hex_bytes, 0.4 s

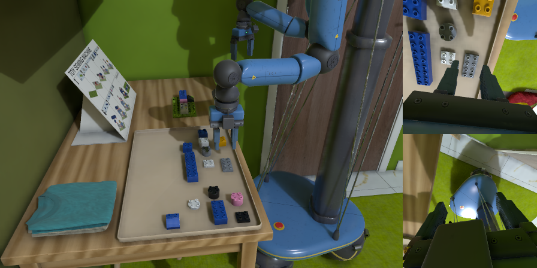R 182 416 1414, 0 100 -1, 78 0 62, 94. L 63 503 781, 0 100 1, 100 0 8, 41. Base. Camera 574, -1 51 86, 100 2 0

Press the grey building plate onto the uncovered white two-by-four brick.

80080080080080080000073083D86A800800800912800800800
